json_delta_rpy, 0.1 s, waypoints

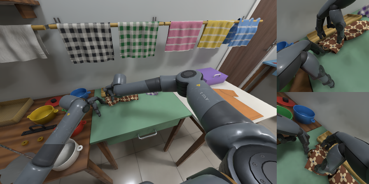R 686 25 833, -3 18 -98, 95 32 2, 63, tips 16 7 123, 27 87 125, 6 87 124, -13 40 66. L 626 98 804, -5 -33 -94, -98 19 -2, 95, tips 16 11 123, 28 -96 126, 6 -105 125, -13 -40 67. Base. Head -17 40. Camera 131 -25 1318, 73 -23 -64, -30 -95 0

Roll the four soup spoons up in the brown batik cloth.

{"right": {"position": {"x": 0.1, "y": 0.2, "z": -1.2}, "rotation": {"roll": 0.1, "pitch": -0.1, "yaw": 0.0}, "grip": 0.65, "thumb": {"thumb_x": 0.1, "thumb_y": 0.0, "thumb_z": 0.0}, "index": {"index_x": -0.1, "index_y": 0.4, "index_z": 0.0}, "middle": {"middle_x": 0.0, "middle_y": -0.3, "middle_z": 0.0}, "ring": {"ring_x": -0.1, "ring_y": 0.0, "ring_z": 0.1}}, "left": {"position": {"x": -0.5, "y": 0.2, "z": -0.3}, "rotation": {"roll": 0.1, "pitch": 0.2, "yaw": 0.0}, "thumb": {"thumb_x": -0.1, "thumb_y": 0.1, "thumb_z": 0.2}, "index": {"index_x": 0.1, "index_y": 1.1, "index_z": 0.4}, "middle": {"middle_x": 0.0, "middle_y": -0.2, "middle_z": 0.0}, "ring": {"ring_x": -0.1, "ring_y": 0.0, "ring_z": 0.1}}, "head": {"pan": -0.2, "tilt": 0.0}}
